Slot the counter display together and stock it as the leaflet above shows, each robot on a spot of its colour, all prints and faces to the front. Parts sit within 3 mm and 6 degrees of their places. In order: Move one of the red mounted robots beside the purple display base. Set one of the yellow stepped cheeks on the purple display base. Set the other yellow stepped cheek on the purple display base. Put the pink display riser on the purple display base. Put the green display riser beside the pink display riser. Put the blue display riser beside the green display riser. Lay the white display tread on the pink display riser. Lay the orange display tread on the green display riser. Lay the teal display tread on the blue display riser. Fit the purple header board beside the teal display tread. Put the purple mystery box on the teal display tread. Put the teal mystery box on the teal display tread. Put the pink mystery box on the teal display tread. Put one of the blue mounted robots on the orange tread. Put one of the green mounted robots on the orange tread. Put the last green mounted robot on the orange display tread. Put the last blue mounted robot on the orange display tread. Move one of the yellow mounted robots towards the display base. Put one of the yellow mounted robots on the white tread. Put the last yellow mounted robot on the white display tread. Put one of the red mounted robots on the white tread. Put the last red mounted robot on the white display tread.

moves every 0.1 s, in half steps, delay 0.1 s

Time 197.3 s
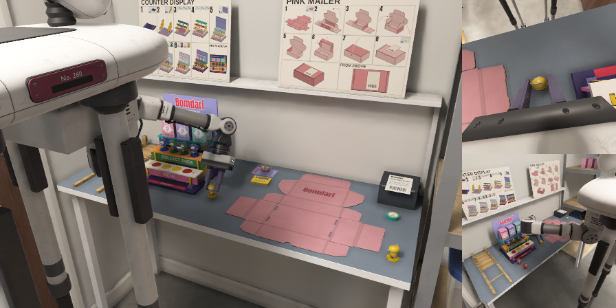C524 R477673556476585453411500546032e411591554

R501508502
R502514506500502500500
R501518504
R501514502500500500506
R501508502
hold
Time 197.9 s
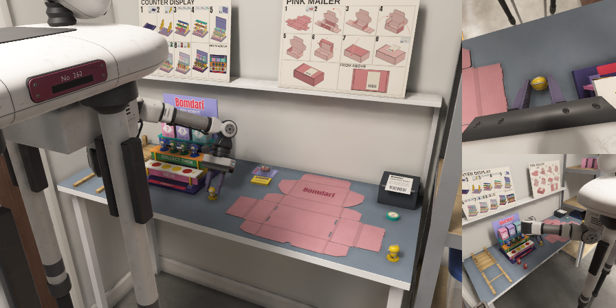C524 R477676556476585453411500546032e413593554

hold
hold
hold
R504484507
R507470517
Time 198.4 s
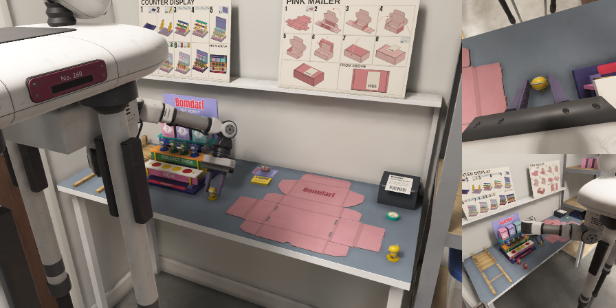C524 R478674558476585453411500546038e413593554

R511462520499504498500
R509464516499510498507
R505470509499528498500
R502476499499548498500
R498484494501564496500
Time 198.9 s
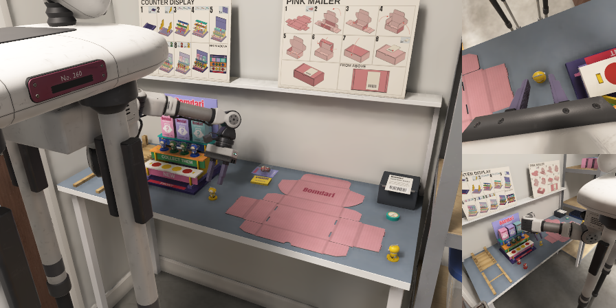C524 R479667560468585458422502563046e417588555

R498490494498572494500
R495494497499576496500
R495496497499578496500
R493498498499578496500
R491498499499576496500
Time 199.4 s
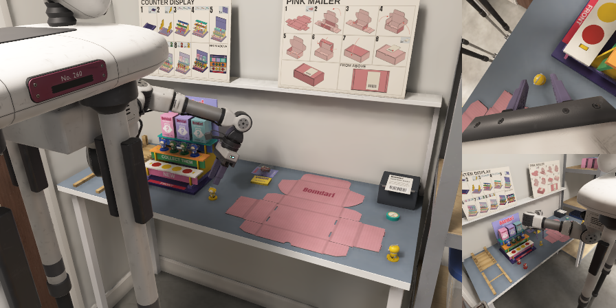C524 R477665559453587486481505598045e421583555

R494500500499576496500
R496500499499576496500
R496500499499576496500
R495502497499576496500
R497502497499578496500e468482493
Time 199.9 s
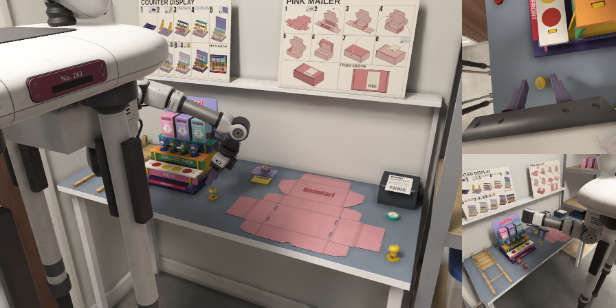C524 R476666558460589522555504583045e418577553

R497502497499578498500
R499502496499576496500
R498502494497576497500
R498502494497576497500
R500504494497576497500
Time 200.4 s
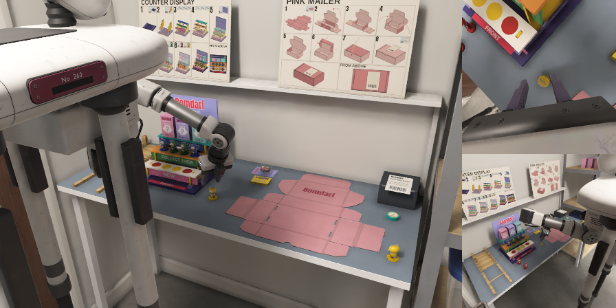C524 R475666557483590540594503534045e407571550

R499504492499576496500
R501504489499576496500e426502478
R501504489497570497500e419520478
R499506492497560497500e434512477
R500506494499546498500e458498482
